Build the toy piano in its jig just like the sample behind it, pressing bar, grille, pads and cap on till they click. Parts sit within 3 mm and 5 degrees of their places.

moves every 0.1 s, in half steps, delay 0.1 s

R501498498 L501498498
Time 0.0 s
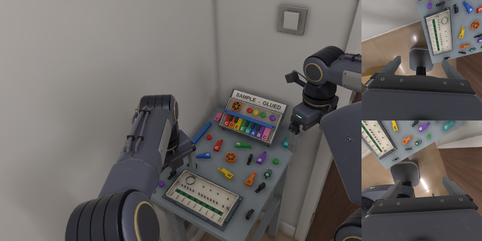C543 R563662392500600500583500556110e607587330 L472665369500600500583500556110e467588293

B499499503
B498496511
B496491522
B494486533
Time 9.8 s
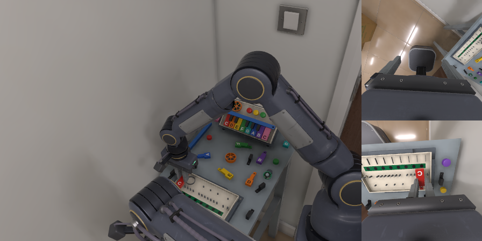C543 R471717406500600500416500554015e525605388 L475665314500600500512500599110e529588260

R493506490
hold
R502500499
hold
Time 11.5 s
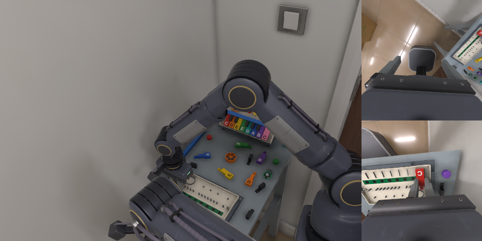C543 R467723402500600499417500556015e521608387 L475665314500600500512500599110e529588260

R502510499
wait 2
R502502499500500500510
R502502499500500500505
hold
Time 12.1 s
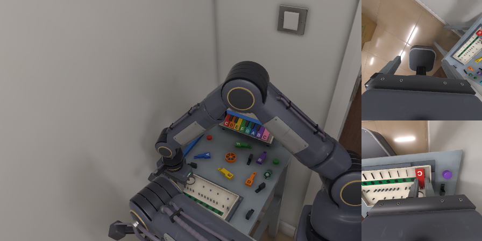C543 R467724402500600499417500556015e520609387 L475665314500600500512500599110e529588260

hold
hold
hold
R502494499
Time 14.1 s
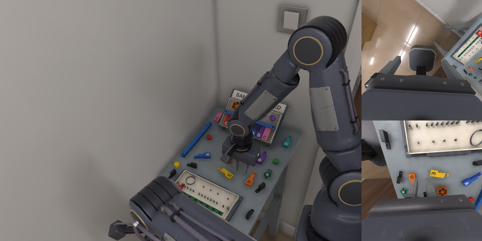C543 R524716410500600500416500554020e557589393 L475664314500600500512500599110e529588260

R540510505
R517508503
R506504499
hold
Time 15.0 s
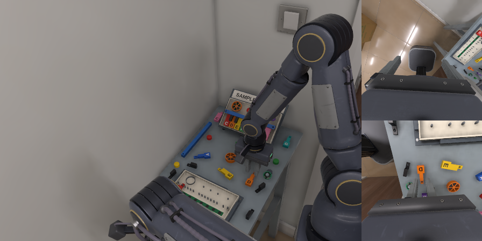C543 R531720411500600500415500553020e557590395 L475665314500600500512500599110e529588260

R504530498
R502522499
hold
R502504499
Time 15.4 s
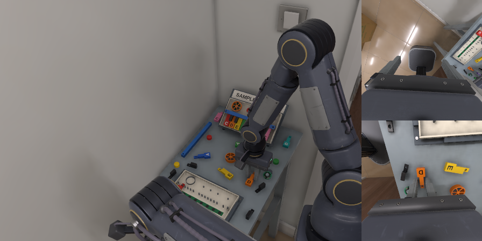C543 R531726411500600500415500553020e553593398 L475665314500600500512500599110e529588260

hold
hold
R501498497502500499486
hold
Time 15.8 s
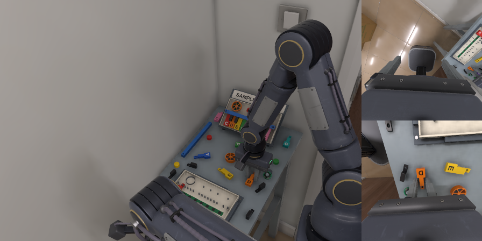C543 R531726411500600500415500553020e552593398 L475665314500600500512500599110e529588260

R501498497500500500500
R502498499
hold
hold
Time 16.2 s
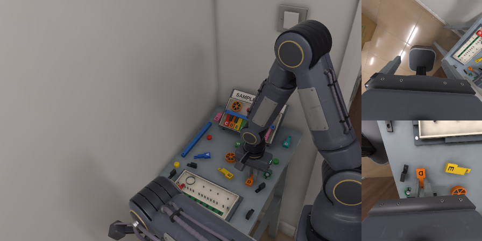C543 R531726411500600500415500553010e552593398 L475665314500600500512500599110e529588260

R502496499
R502488499
R499476498
R496464497
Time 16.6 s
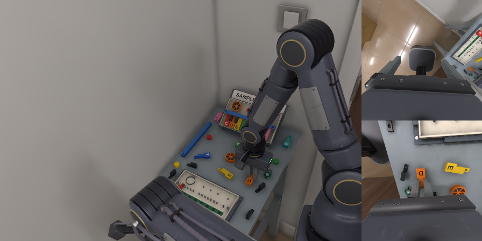C543 R531725411500600500416500553010e553593397 L475665314500600500512500599110e529588260

R489458496
R467464491
R438478486500502500500
R403490478
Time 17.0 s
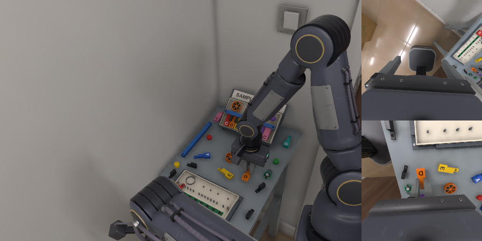C543 R526718410500600500416500554010e558589394 L476664314500600500512500599110e529588260

R381496473500502500500e421518478
R370498469
R367498468501502502500
R368500470
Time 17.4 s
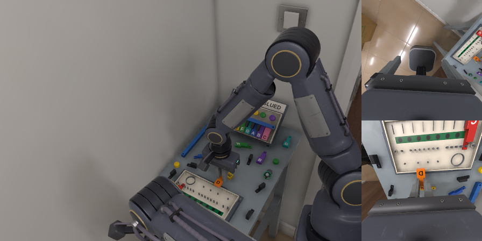C543 R502717405501600500416501555010e544592390 L475665314500600500512500599110e529588260

R372500473501502502500
R396502477
R420506481
R453508489
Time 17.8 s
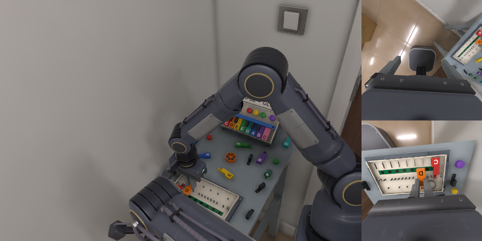C543 R477718400501600501417500556010e529600385 L475665314500600500512500599110e529588260

R480508496
R497504499
hold
R502498499
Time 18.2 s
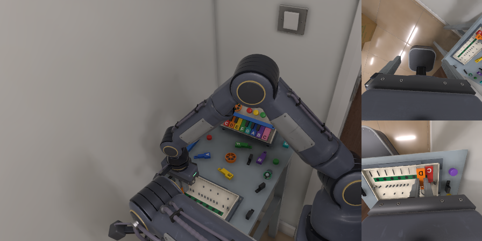C543 R472719399500600501417500556010e525603384 L475665314500600500512500599110e529588260

hold
R502498499500502500500
R502504499
R502508499498502501500
R502510499
R502510499
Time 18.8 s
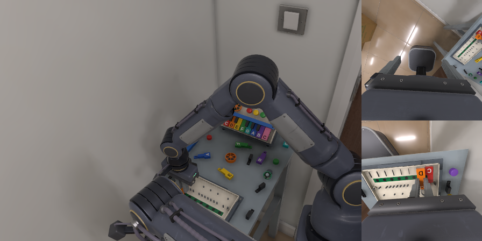C543 R472720399500600500418500557010e524604385 L475665314500600500512500599110e529588260

R502510499
R502510499
R502510499
R502510499
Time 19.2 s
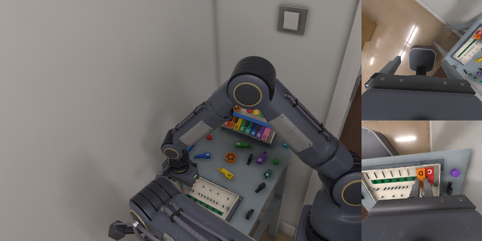C543 R472723399500600500418500557010e523605385 L475665314500600500512500599110e529588260

R502508499
hold
R502498499
hold
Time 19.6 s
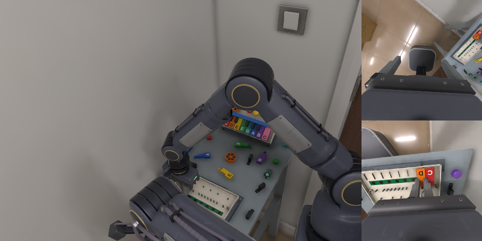C543 R473724399500600500418500557010e522606385 L475665314500600500512500599110e529588260

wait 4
R501498497500500500510
R501498497500500500503
hold
hold
hold
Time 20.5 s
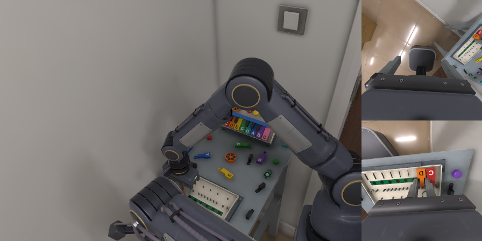C543 R473724399500600500418500557013e522606385 L475665314500600500512500599110e529588260

hold
hold
R502488499
R502476499
R503466501500502500500
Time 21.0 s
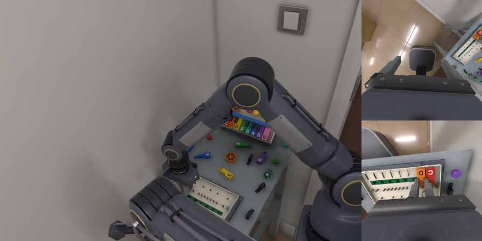C543 R472723399500600500418500557013e523606385 L475665314500600500512500599110e529588260

R508460503500508500500
R520468508500526500500
R533482518500546500500
R550492525500568500500
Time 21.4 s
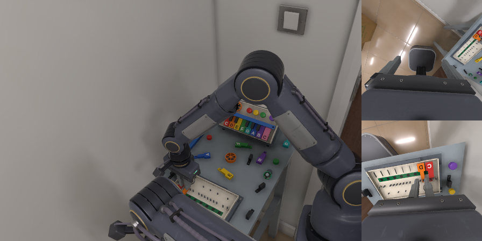C543 R475716400500600499425500567013e527601385 L475665314500600500512500599110e529588260

R560496533502584499500
R566498535502592499500
R566500537500592500500
R568498536500594500500e515486490
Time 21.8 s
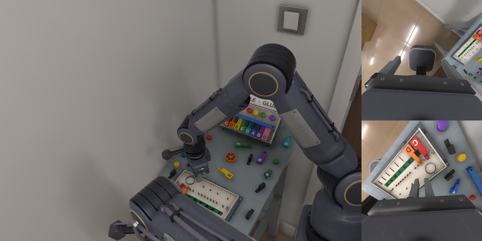C543 R489716408500600500485500599013e533597384 L475665314500600500512500599110e529588260

R568498536500594500500e513488489
R566498535500592500500
R563500534500590500500
R556502529499578498500
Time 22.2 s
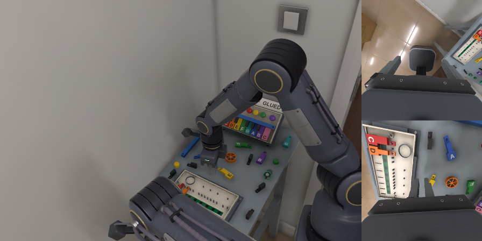C543 R501716415500600500542500591013e535595383 L475665314500600500512500599110e529588260

R542506522500558500500
R527508514502534499500
R513508505502516499500
R504504500
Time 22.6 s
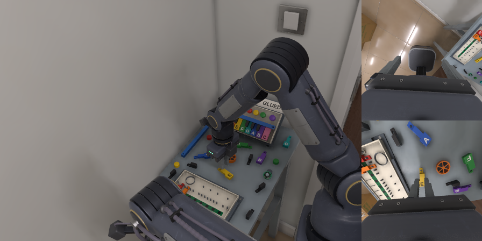C543 R508717419500600500572500569013e536594383 L475665314500600500512500599110e529588260

R502500499500500500500
hold
hold
R502502499500500500512
R502506499
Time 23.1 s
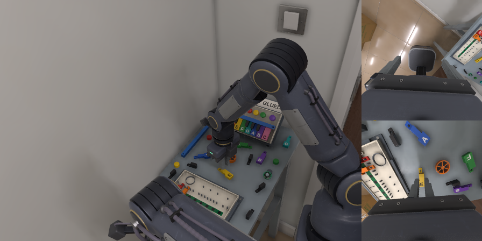C543 R508718419500600500573500569013e535595383 L475665314500600500512500599110e529588260

R502512499
R501516497
R501520497
R502520499500502500500
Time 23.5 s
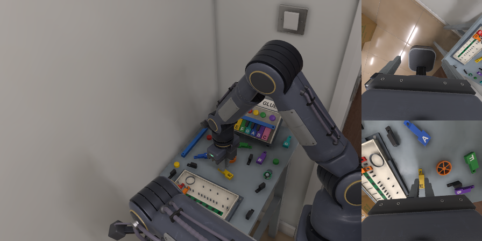C543 R508721419500600500573500569013e534596384 L475665314500600500512500599110e529588260

R502520499
R502518499
R502514499
R502510499
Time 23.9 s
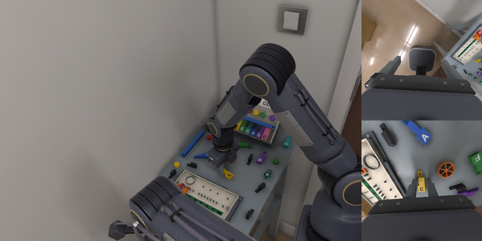C543 R508725419500600500573500568025e531599386 L475665314500600500512500599110e529588260

hold
hold
hold
R502498499500500500483
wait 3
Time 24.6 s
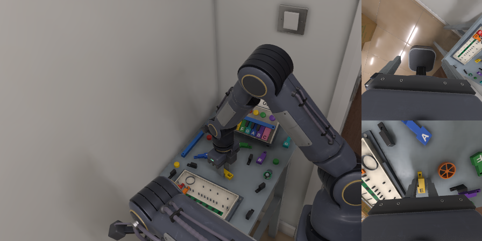C543 R508726419500600500573500568025e530600387 L475665314500600500512500599110e529588260

hold
hold
R501492497
R501482497499498503500
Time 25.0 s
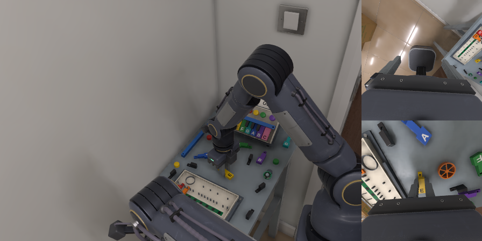C543 R508726419500600500573500568015e530600387 L475665314500600500512500599110e529588260

R499470498499500503500
R498460496501504502500
R485460487500520500500
R468470471500544500500
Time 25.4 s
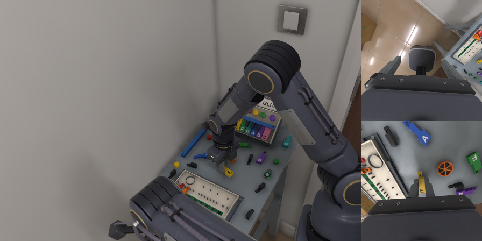C543 R508721419499600500574501568015e534596385 L475665314500600500512500599110e529588260

R445484455499570498500e459510429
R427494440499594498500e441524409
R416498431500608500500e437536397
R413498429500614500500
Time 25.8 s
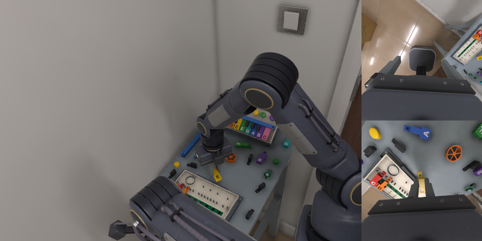C543 R495717409500600500598500518015e524600366 L475665314500600500512500599110e529588260

R421500436501604502500
R436504449501584502500
R456506463498560501500
R478508482498532501500
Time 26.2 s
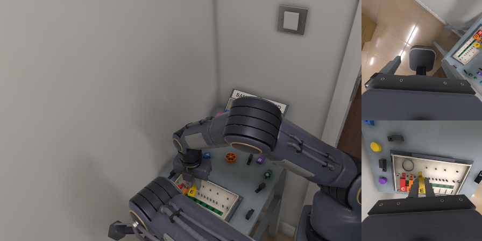C543 R480718397500600500588500452015e516608350 L475665314500600500512500599110e529588260

R492506493
hold
hold
R503498501500502500500
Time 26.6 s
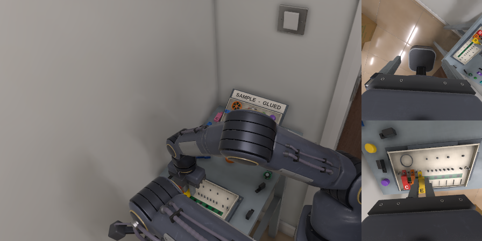C543 R478719395500600500583500444015e516609349 L475665314500600500512500599110e530588260

hold
hold
R502502499
R503506501502500499500
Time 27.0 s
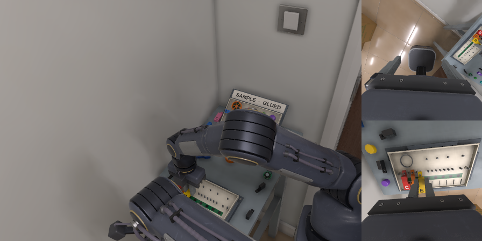C543 R478719395500600500583500444015e516609349 L475665314500600500512500599110e529588260

R503510501502502499500
R503510501
R503510501
R503510501
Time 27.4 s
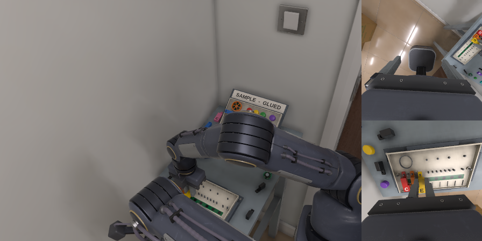C543 R478721396500600500582500443015e515610349 L475665314500600500512500599110e529588260

R502510499
R502512499
R502510499
R502506499
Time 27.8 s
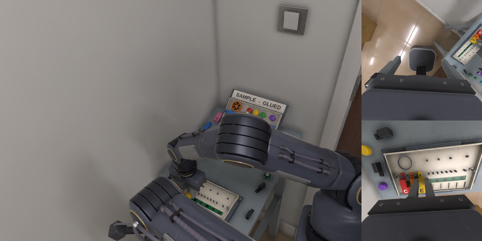C543 R478724396500600500582500443015e513612350 L475665314500600500512500599110e529588260

hold
hold
R502500499500500500510
R502500499500500500503
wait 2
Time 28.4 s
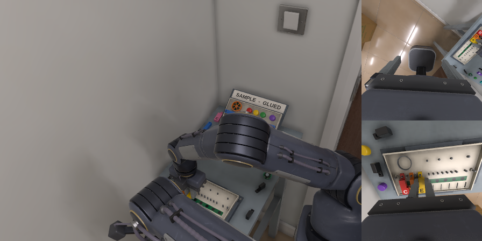C543 R478724396500600500582500443017e513612350 L475665314500600500512500599110e529588260

hold
hold
R503494501
R502484499
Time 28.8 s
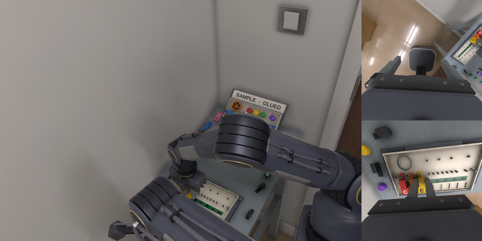C543 R478724396500600500582500443018e513612350 L475665314500600500512500599110e529588260

R503472501
R505462502
R514462511500498500500
R530472530500494500500
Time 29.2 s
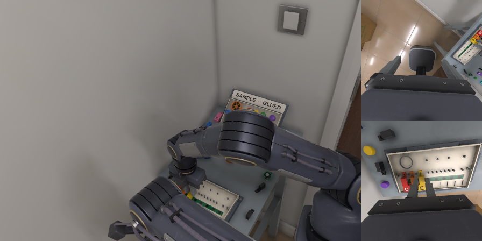C543 R478718396500600500582500443018e517608350 L475665314500600500512500599110e529588260

R547486553500490500500e511482532
R567494574500486500500
R579498586500484500500
R585498590500484500500
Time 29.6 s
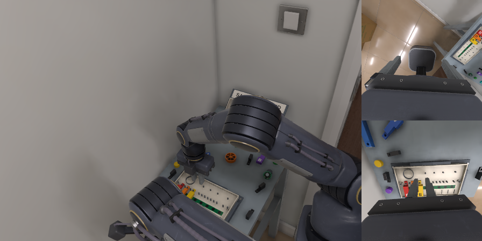C543 R487716406500600500586500448018e519605356 L475665314500600500512500599110e529588260

R583498589500484500500
R583498591502482499500
R584500593502482499500
R583498591500484500500
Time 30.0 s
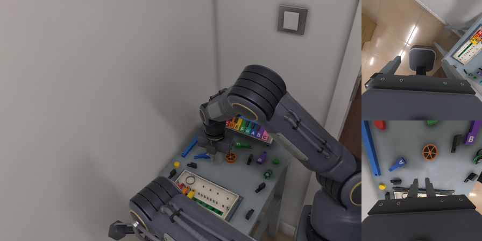C543 R504716425500600500591500459018e524601373 L475665314500600500512500599110e529588260

R577500583500486500500
R567502570500486500500
R545506547502490499500e507512539
R526508527e497510521
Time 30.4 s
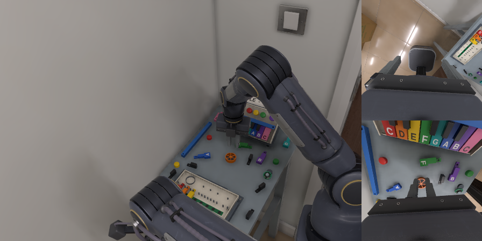C543 R521716444500600500596500471018e530601391 L475664314500600500512500599110e529588260

R511506510e494508510
R503502501e497504504
Re500502500
hold
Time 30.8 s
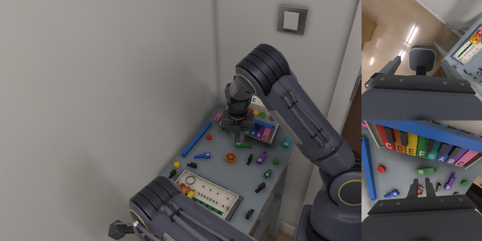C543 R523718446500600500596500472018e530602392 L475665314500600500512500599110e529588260

hold
R501500497500498500514
R501506497
R502512499
R502516499499500503500
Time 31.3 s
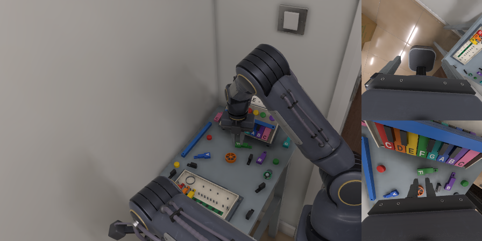C543 R523719446500600500596500472018e529603393 L475665314500600500512500599110e529588260

R501518497
R503522496
R501520497
R501518497
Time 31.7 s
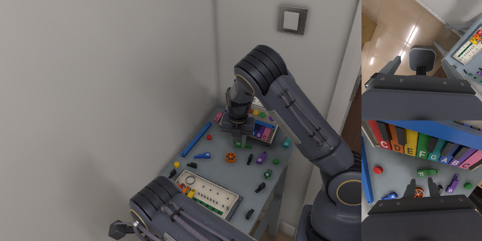C543 R523723446499600500596501473032e529605395 L475665314500600500512500599110e529588260

R502512499
R502508499
hold
hold
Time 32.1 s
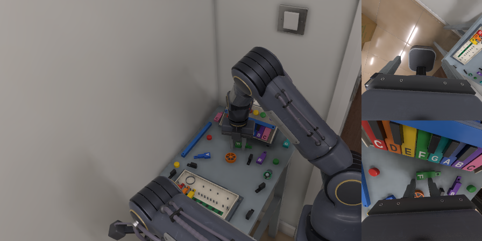C543 R523726446499600500596501473032e528607397 L475665314500600500512500599110e529588260

hold
R501498497500500500482
hold
hold
R502498499
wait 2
